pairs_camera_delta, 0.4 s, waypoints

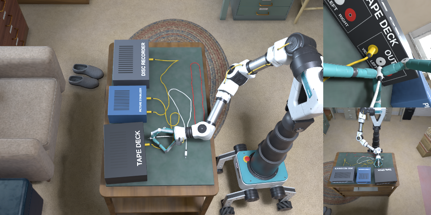R -69 164 1916, -96 16 23, -16 -99 2, 7, tips 0 -6 165, 12 8 166, -7 4 166. Base. Camera 1785, 2 -50 -86

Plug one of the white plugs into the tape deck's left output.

position x=-12 y=+1 z=+0 rotation rx=-0.4 ry=-0.9 rz=+4.1 grip=-7 thumb thumb_x=+0 thumb_y=+4 thumb_z=-2 index index_x=-5 index_y=-2 index_z=-2 middle middle_x=+6 middle_y=-4 middle_z=-3 | base forward=+0 left=+1 turn_left=+0.0
